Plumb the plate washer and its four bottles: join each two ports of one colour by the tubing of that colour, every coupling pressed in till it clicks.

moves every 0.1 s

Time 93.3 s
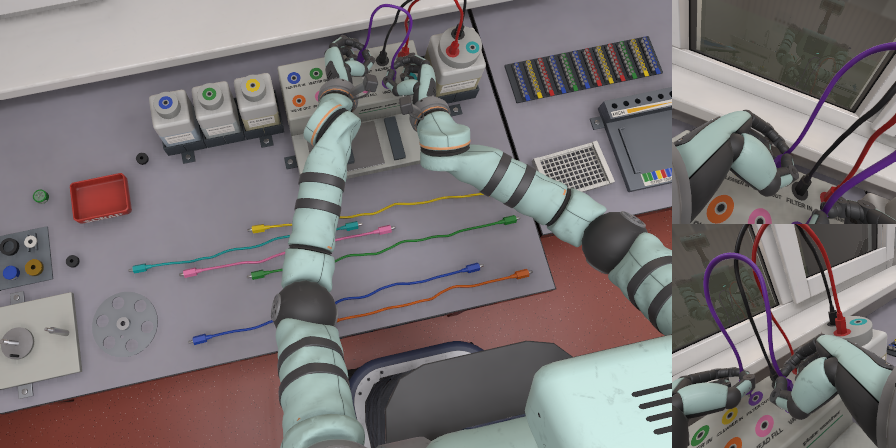C576 R524736381426544551558503581000t514533590i516547591m506538553e604717299 L514736390568544559567497426000t514469590i516455592m506463553e490717273

Rt501504498i501495498m500500499 Lt501496498i501504498
Ri501496498 Lm499500500
Rm500500501 Lm500500501
Rm500500501
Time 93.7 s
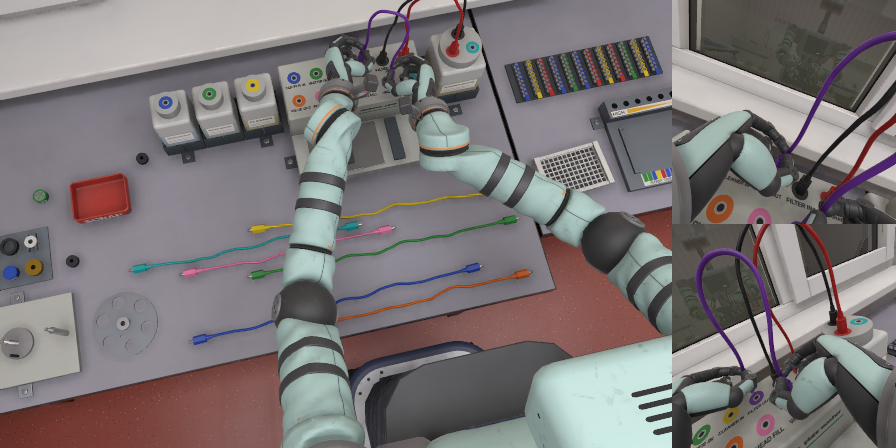C576 R524736381426544551558503581000t514532590i516547592m506538553e604717299 L514736390567544559567497426000t514469590i517454592m505462553e490717273

Rt501504498
hold
R501498499
hold
hold
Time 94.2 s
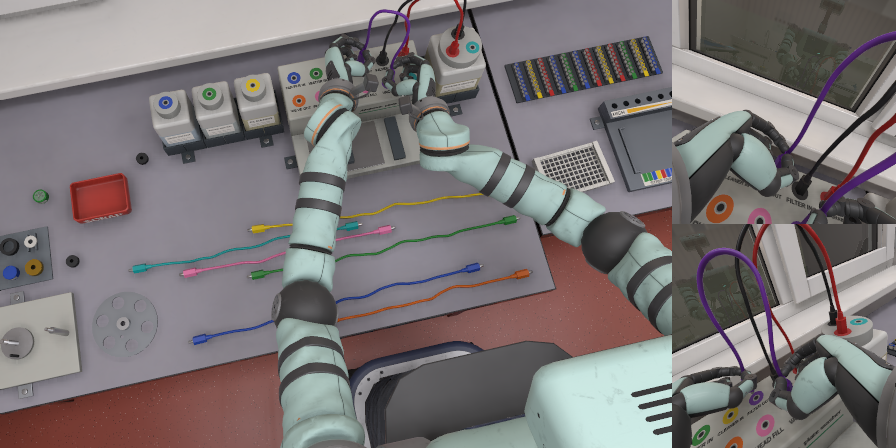C576 R524736381426544551558503581000t515532590i516547592m506538553e604717299 L514736390567544559567497426000t514469590i517454592m506462553e490717273

hold
R500500499 L501502499
R500502499 L501505499
R500504499 L501506499
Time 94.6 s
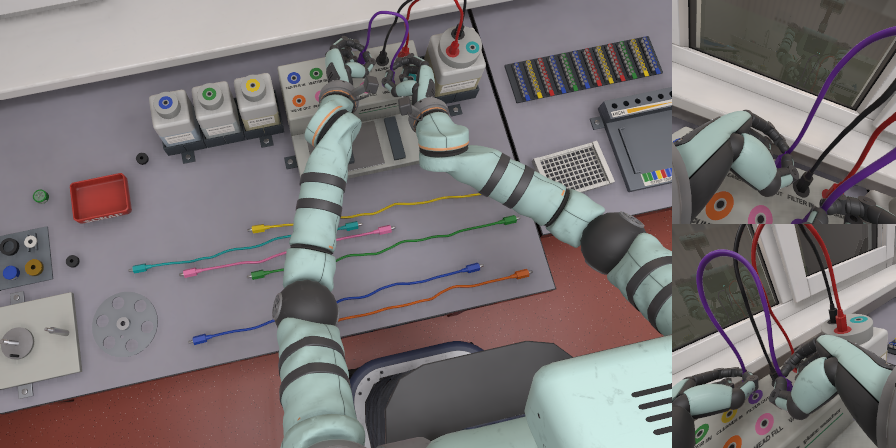C576 R524738381426544551558503581000t515532590i516547592m506538553e604717298 L514738390567544559567497426000t514469590i517454592m506462553e491717273

R499505499 L500505499
R499504499 L498502498
R500505499 L496501498
R500507499t500505498i500495498 L497502499t501495498i500505497
